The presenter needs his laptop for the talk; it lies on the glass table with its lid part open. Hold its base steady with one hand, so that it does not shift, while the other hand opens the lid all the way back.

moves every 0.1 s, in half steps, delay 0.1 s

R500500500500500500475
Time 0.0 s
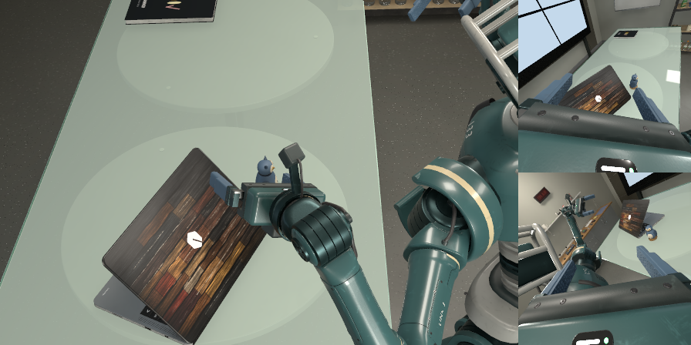C543 R566683552438523425436542565110e621741606 L477684448456533583587539531110e531733385

R482514494504500500500
R456534485510500500500
R431552478514502500500
R419562476516502502500
R413566474518502502500
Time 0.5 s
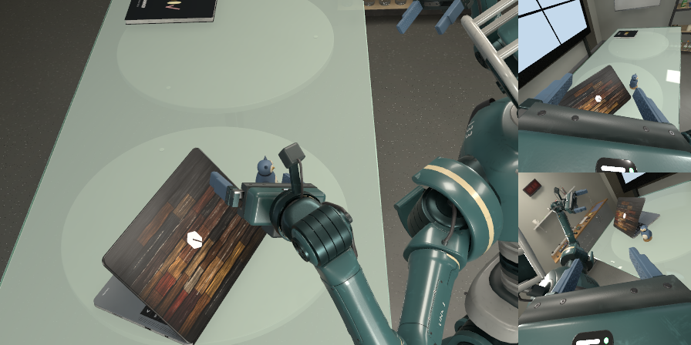C543 R553693548438530428437535569085e616744604 L477684448456533583587539531110e531733385

R413566474518502502500
R413566474518502500500
R413566474520502501500
R411566474520502503500e457512473
R411566474518502502500
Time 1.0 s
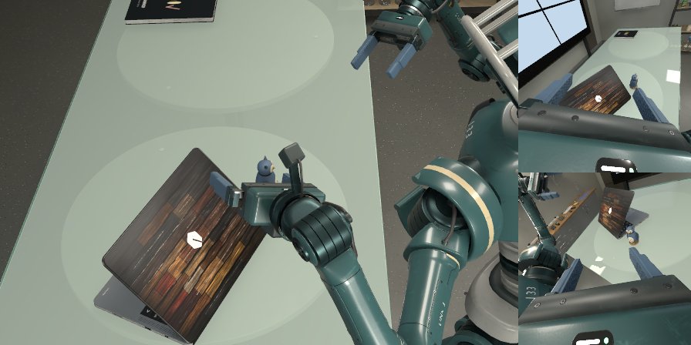C543 R531710542437541434437522574085e606747598 L477684448456533583587539531110e531733385

R411568474518502502500
R413566476518504502500
R413566476518504502500
R413566474518502500500
R417564470518502500500
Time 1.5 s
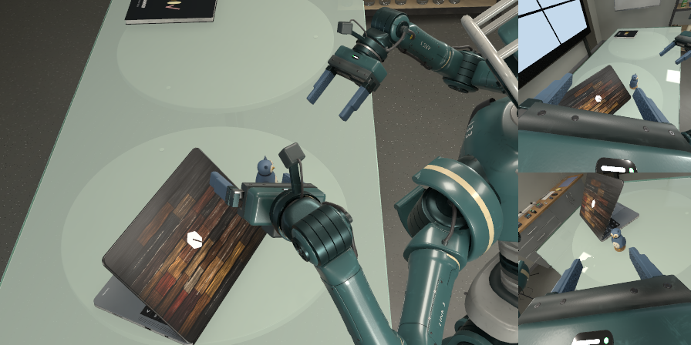C543 R507728535435550443438510578085e595748590 L477684448456533583587539531110e531733385

R423562466514502502500
R431562464512502502500
R439560462508502500500
R449552465506502500500
R461540473504502502500
